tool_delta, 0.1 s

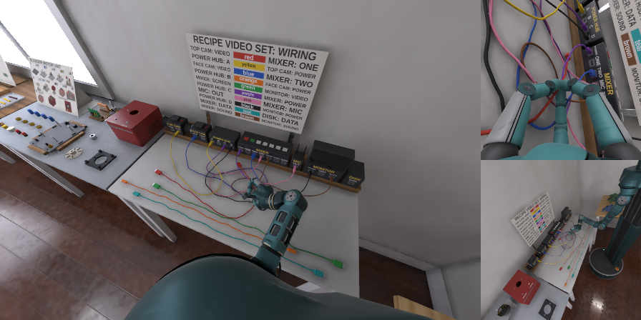R 53 686 442, -36 41 84, 72 -45 53, 0, tips 0 -8 151, 4 2 150, -8 4 151. Base. Head -18 50. Camera 734, 0 76 65, 100 0 0

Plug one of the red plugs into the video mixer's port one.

R512509495t500509495i491494494m510494494 B500500500
